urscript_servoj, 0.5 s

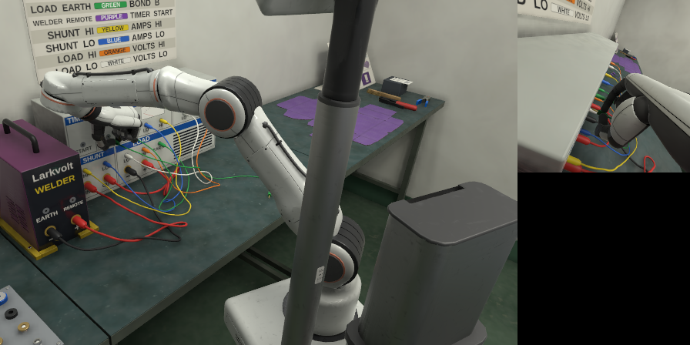R joints -41 36 66 -81 102 90, 696 304 173, 31 -6 -95, 37 -91 17, 0, tips 25 53 154, 27 78 156, 9 64 89, -14 62 79, -31 60 72. Torso joints 410. Base. Camera -440 486 717, 75 -44 -49, -47 -88 8
servoj([-0.7210, 0.6355, 1.1461, -1.4118, 1.7788, 1.5667])
rq_move(255)
set_thumb([0.025, 0.053, 0.154])
set_index([0.027, 0.078, 0.156])
set_middle([0.009, 0.064, 0.089])
set_ring([-0.014, 0.062, 0.079])
set_little([-0.031, 0.060, 0.072])
set_torso([0.410])
set_base([0.000, 0.000, 0.0000])

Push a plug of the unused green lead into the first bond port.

servoj([-0.7163, 0.6682, 1.0955, -1.4157, 1.7891, 1.5460])
set_thumb([0.028, 0.065, 0.148])
set_index([0.028, 0.068, 0.150])
set_base([0.000, 0.000, -0.0001])
